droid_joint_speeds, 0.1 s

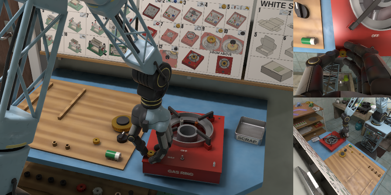R joints 10 24 -5 125 4 32 66, 560 -132 87, -1 0 -100, 9 -100 0, 18, tips 0 -20 175, 30 13 176, 0 22 178, -30 13 176. Torso joints 474. Camera -262 -446 857, 78 31 -55, 37 -93 0

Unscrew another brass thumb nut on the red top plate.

[0.38, 0.01, 0.44, 0.01, -0.31, -0.03, -1.52, 0.97, 0.000, -0.011, 0.009, 0.000, 0.000, 0.000, 0.000, 0.000, 0.000, 0.000, 0.000, 0.000, 0.001]
